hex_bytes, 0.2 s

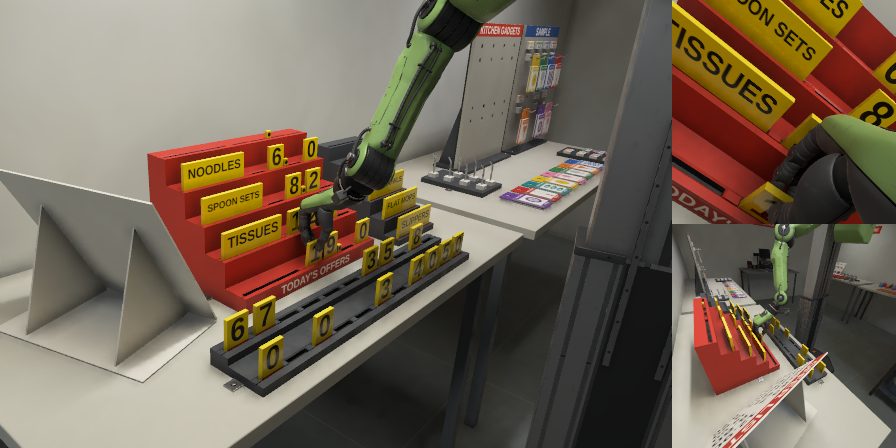R -11 448 1028, -1 100 10, -76 -7 64, 3, tips 15 38 124, 24 56 125, 6 57 125, -10 43 56. Base. Camera 526, 2 36 93, 100 -7 0

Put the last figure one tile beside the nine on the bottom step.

800800800800800800FFF7F777D82B80E84581D80B82D816800800800800800800
